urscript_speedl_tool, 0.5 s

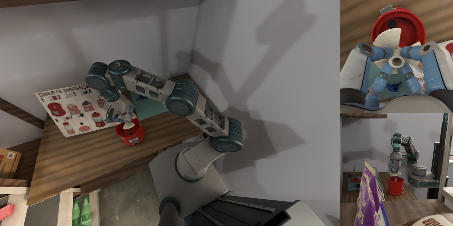R -234 507 316, 0 100 1, -70 -1 71, 25, tips 0 -22 157, 23 0 157, 0 23 158, -21 0 158. Base. Camera 704, 0 83 56, 100 0 0

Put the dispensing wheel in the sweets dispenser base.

speedl(in_tool([0.022, -0.012, 0.022, 0.01, 0.00, 0.01]), a=5)
rq_move(238)
set_thumb([0.000, 0.000, 0.000])
set_index([0.000, 0.000, 0.000])
set_middle([0.000, 0.000, 0.000])
set_ring([0.000, 0.000, 0.000])
set_base([0.000, 0.000, 0.000])
